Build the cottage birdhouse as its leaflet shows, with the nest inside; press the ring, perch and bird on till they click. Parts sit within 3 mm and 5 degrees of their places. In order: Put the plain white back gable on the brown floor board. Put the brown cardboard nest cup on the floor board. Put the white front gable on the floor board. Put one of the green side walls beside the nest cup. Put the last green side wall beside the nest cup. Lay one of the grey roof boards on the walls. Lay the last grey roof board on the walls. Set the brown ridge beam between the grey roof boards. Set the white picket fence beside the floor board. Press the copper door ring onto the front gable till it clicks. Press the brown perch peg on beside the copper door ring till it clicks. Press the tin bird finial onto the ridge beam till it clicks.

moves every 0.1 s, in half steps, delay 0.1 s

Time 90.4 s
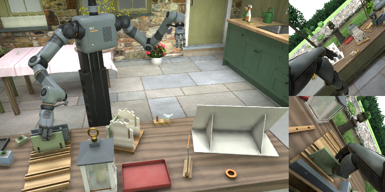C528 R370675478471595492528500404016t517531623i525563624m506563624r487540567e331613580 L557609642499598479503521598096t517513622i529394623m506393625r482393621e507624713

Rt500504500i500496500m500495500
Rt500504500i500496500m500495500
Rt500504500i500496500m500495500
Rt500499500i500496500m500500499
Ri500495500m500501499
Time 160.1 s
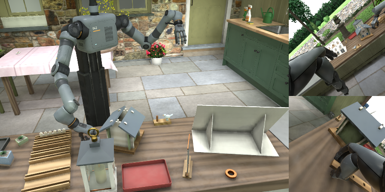C528 R416700497501600500600499508034t516522623i526572625m506571625r487540566e367622571 L561609663502598479490521597096t517513622i529394623m506393625r482393621e501624728

Rt500504500i500495500m500495500
Rt500504500i500495500m500495500
Rt500504500i499495500m500495500
Rt500504500i499494500m500495500
Rt500499500i499494500m500499500
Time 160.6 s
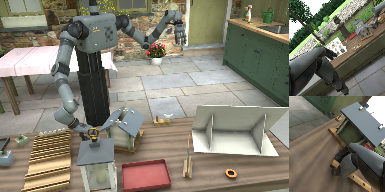C528 R416700497501600500600499508021t516528624i525565625m506564625r487540566e367622571 L561609663502598479490521597096t517513622i529394623m506393625r482393621e501624728

Ri499493500
Rt501508498i500496498m500496498
Rt502522494i499492497m500490496r500500498
Rt504533488i499487495m500486494r500500497
R500500500t504533487i499484494m500484493r500500497
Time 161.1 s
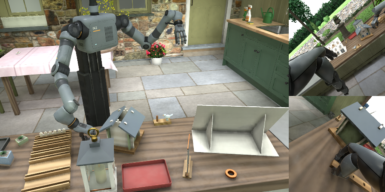C528 R416700497501600500600499508017t516529623i525562625m506562624r487540565e367622571 L561609663502598479490521597096t517513622i529394623m506393625r482393621e501624728

R500486500i499483494r500500497
R500466500i499483493m500483492r500500497
R503446500r500500497
R504432502r500500497
R508412503500502500500
